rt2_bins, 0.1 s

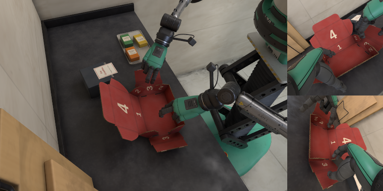R 506 -23 90, 20 -4 -98, 50 86 6, 45, tips 15 13 125, 24 73 125, 6 73 125, -10 40 66, -21 39 60. L 444 156 81, 5 -28 -96, -100 1 -5, 96, tips 15 12 123, 24 -105 124, 6 -106 125, -10 -40 66, -21 -39 60. Base. Camera 632 571 743, -9 -61 -79, -99 15 0

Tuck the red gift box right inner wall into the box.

0 133 131 131 128 130 143 163 128 126 129 128 128 128 128 127 129 128 128 129 128 128 129 128 129 129 125 123 143 0 128 128 128 128 128 128 128 128 128 128 128 128 128 128 128 128 128 128
